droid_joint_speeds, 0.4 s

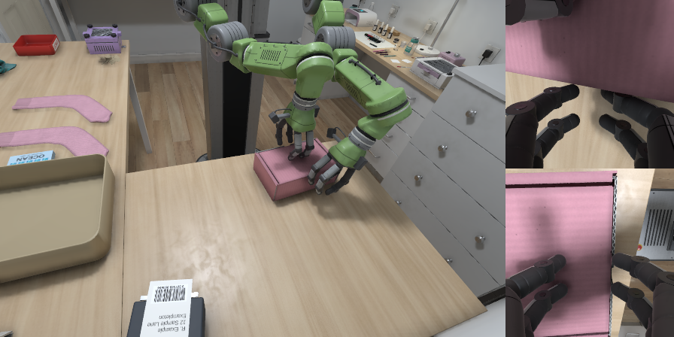R joints -22 0 55 51 53 -137 -109, 503 -29 85, -4 0 -100, -100 -4 4, 49, tips 18 -33 146, 18 32 146, -18 32 146, -18 -34 146. L joints -9 39 7 47 58 -106 -45, 639 1 55, 2 -43 -90, -4 90 -43, 22, tips 19 19 146, 18 -19 147, -18 -19 146, -18 19 147. Torso joints 740. Base. Camera 976 -377 566, -63 31 -71, 36 93 8

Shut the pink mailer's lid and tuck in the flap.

[0.00, 0.00, 0.06, -0.02, 0.04, -0.05, 0.04, 0.60, 0.000, -0.003, 0.000, 0.000, 0.000, 0.000, 0.000, 0.000, 0.000, 0.000, 0.000, 0.000, 0.00, 0.00, 0.00, -0.01, 0.00, 0.00, 0.00, 0.82, 0.000, 0.000, 0.000, 0.000, 0.000, 0.000, 0.000, 0.000, 0.000, 0.000, 0.000, 0.000, 0.000, 0.000, 0.000, 0.000]
